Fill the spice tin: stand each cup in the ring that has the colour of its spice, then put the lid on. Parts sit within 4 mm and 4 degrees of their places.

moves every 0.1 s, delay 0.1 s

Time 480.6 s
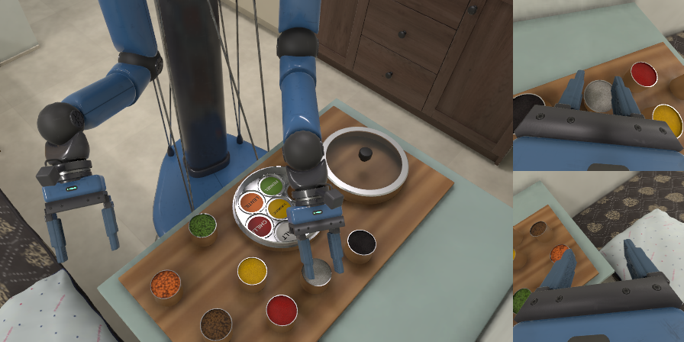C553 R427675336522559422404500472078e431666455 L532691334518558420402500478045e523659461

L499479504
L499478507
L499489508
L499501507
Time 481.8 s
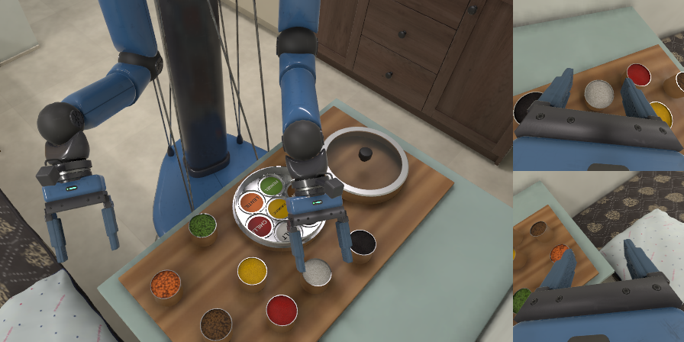C553 R427675336522559422404500472078e431666455 L531687336518558420402500478078e523659463

L501509496
L501506497500500500467
L501503498
L500502500
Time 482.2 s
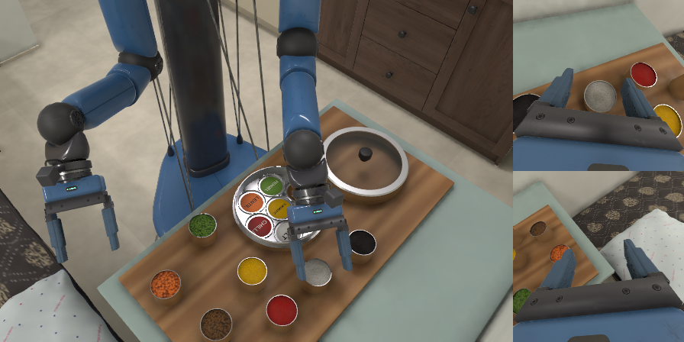C553 R427675336522559422404500472078e431666455 L532690335518558420402501478078e523659461

hold
hold
hold
L500500500
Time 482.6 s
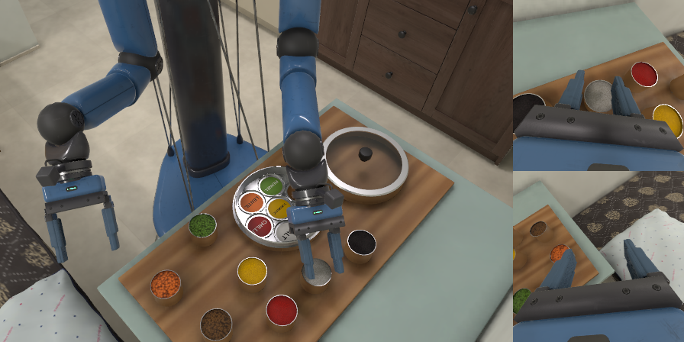C553 R427675336522559422404500472078e431666455 L532691335518558420402501478045e523659461

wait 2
L500492500
L500484501500500500533
L499478504
L498478507
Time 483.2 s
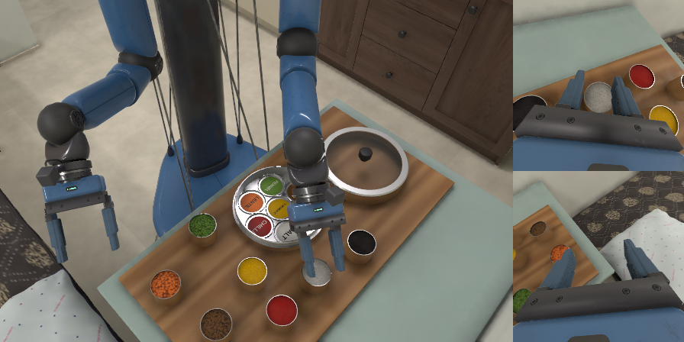C553 R427675336522559422404500472078e431666455 L532687335518558420402500478045e523659461

L498489508
L499501507
L500504503
hold
